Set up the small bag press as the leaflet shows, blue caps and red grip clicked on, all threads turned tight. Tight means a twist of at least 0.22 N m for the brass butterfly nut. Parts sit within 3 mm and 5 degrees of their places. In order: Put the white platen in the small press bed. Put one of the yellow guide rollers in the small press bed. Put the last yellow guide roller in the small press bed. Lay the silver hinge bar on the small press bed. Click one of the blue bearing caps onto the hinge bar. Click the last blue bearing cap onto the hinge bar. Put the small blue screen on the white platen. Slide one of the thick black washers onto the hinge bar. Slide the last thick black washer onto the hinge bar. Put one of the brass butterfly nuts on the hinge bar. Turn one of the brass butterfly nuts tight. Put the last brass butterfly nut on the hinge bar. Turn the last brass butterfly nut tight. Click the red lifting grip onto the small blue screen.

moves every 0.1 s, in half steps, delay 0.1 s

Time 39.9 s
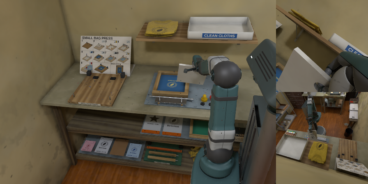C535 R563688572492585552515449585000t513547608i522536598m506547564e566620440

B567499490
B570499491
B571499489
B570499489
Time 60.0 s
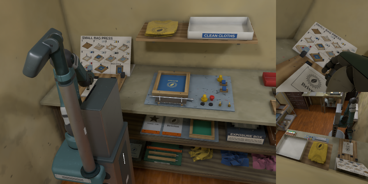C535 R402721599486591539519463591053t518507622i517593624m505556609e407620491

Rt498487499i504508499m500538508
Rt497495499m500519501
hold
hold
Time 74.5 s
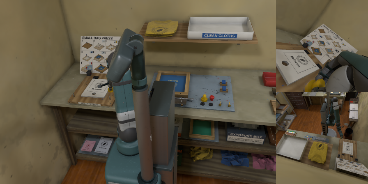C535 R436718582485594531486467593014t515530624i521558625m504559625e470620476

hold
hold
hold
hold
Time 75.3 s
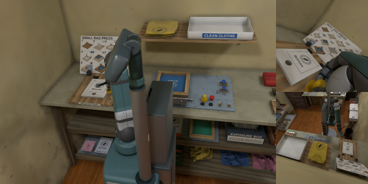C535 R434720583487596525483473595014t515530624i521558625m504559625e466620478

R489536512485496494500
R494538508489498494500
R495532504495498497500
R497522501
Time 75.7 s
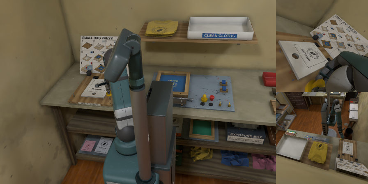C535 R432728585491599515480484597014t515530624i521558625m504559625e464622487

R500512500
hold
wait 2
R498502499
R498504499
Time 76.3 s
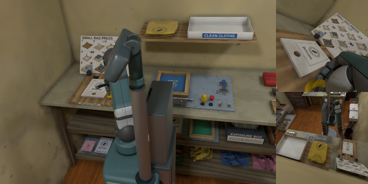C535 R432730585491599515480484597014t515530624i521558625m504559625e463622489

R500508500
R500510500
R500512500
R500512500
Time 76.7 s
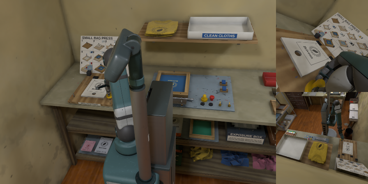C535 R432731585491599515480484597014t515530624i521558625m504559625e463623490

R500510500
R500510500
R500510500
R500512500
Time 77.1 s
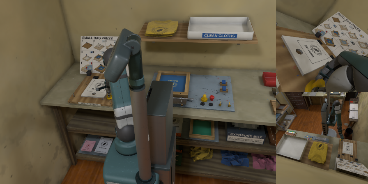C535 R432734585491599515480484597014t515530624i521558625m504559625e463623492

R500512500
R500512500
R501510498t502510497
R499510497
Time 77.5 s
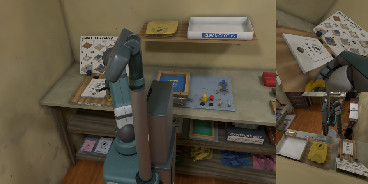C535 R432736586491599515480484597014t515530624i521558625m504559625e462624494

R498510499
Rt502511497m500495498
Rt502512497i500493498
Rt502513497i500492498m500494498
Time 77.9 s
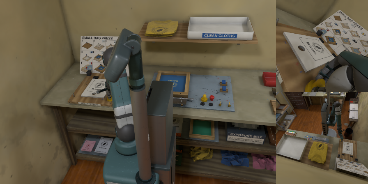C535 R432738586491599515480484597014t515530624i521559625m504560625e462624495

Rt502514496i499492497
Rt501507498i499496499m500497499
Rt500499500i499500500m501500500
Rt500497500i500502500m500502500
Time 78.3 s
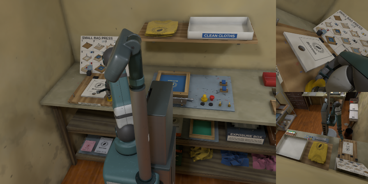C535 R432738585491599515480484597013t515531624i521559625m504560625e462624495

Rt500496500i500504500m500504500
Rt500493500i500510500m500509500
Rt500495500i500509500
Rt500498500m500505500
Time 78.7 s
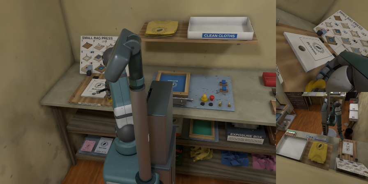C535 R432738585491599515480484597023t515526624i521563626m504565626e462624495

Ri500502500
R500490500503500499500
R501474498
R503456499504500500500
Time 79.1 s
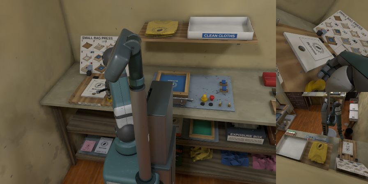C535 R432737585491598515480483597030t515524624i521569625m504570626e462624495

R505440503506500501500
R519440516511502501500
R537452533516506499500
R547468544517508498500
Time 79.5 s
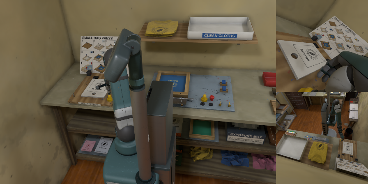C535 R434726587491598520481478596030t515524624i521569626m504570626e464622487

R547476544515508497500
R542480537515506497500
R534486529513504497500
R525490522508504497500
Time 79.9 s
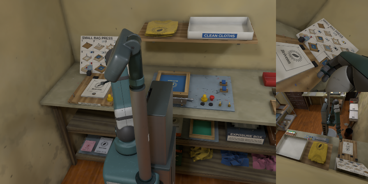C535 R443720596493595532485468593030t515524624i521569626m504570626e466622488

hold
R505498503
hold
hold
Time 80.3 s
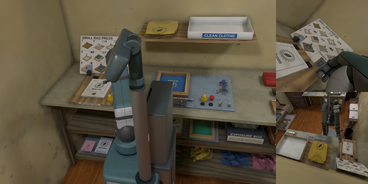C535 R446719599495594535486465592030t515524624i521569626m504570626e466622489

B498500500
B493500500
B486500500
B478500500
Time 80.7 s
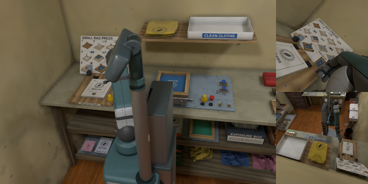C535 R447719598495594535486465592030t515524624i521569626m504570626e467622488

B470500500
B462500500
B456500500
B450500501
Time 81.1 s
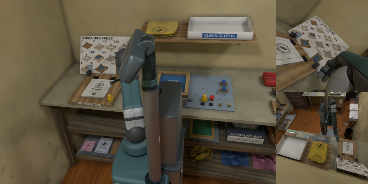C535 R458719596495594535486465592030t515524624i521569626m504570626e479622486

B444500501
B439500500
B435500500
B432500500
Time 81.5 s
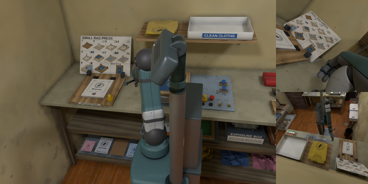C535 R481719590495594535486465592030t515524624i521569626m504570626e501622480

B429500501
B427500501
B426500501
B425500500
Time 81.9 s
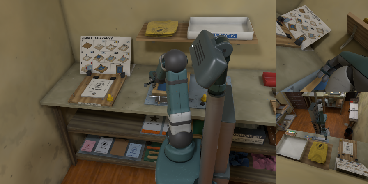C535 R509719583495594535486465592030t515524624i521569626m504570626e530622473

B426500500
B428500500
B430500500
B433500500
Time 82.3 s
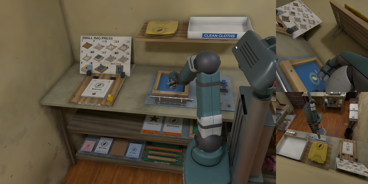C535 R539719576495594535486465592030t515524624i521569626m504570626e560622466

B437500501
B442500501
B448500501
B453500500
